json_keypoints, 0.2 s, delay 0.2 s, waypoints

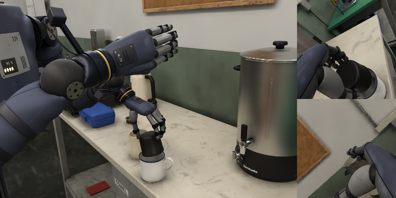R 513 -70 482, 2 100 1, 96 -2 29, 96, tips 15 -12 123, 21 106 124, 4 106 125, -13 107 122, -28 104 102. L 465 126 156, 20 -9 -98, -89 39 -22, 67, tips 15 -7 124, 21 -89 125, 4 -90 125, -12 -84 122, -27 -85 109. Camera 633 -652 531, -19 93 -30, 98 18 -6
{"right": {"points": [510.6, -189.5, 480.9, 457.8, -68.2, 465.0, 568.9, -70.9, 498.3], "thumb": [14.9, -12.0, 123.1], "index": [21.1, 105.6, 124.2], "middle": [3.9, 106.3, 125.3], "ring": [-12.5, 106.7, 121.6], "little": [-28.1, 104.3, 102.2]}, "left": {"points": [441.0, 135.8, 272.9, 426.2, 142.6, 146.2, 504.4, 108.5, 165.4], "thumb": [15.1, -6.8, 124.5], "index": [20.8, -88.9, 125.4], "middle": [4.0, -89.5, 125.5], "ring": [-12.3, -84.2, 121.6], "little": [-27.5, -85.4, 109.3]}}

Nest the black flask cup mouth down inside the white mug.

{"right": {"points": [510.6, -188.9, 481.2, 457.7, -67.5, 465.2, 568.8, -70.2, 498.5]}, "left": {"points": [438.7, 137.5, 257.9, 429.4, 141.3, 132.8, 495.0, 113.0, 148.5], "thumb": [15.1, -18.1, 124.2], "index": [21.1, -83.0, 125.9], "middle": [3.7, -84.2, 125.0], "ring": [-12.6, -84.5, 121.6], "little": [-27.7, -86.4, 109.5]}}
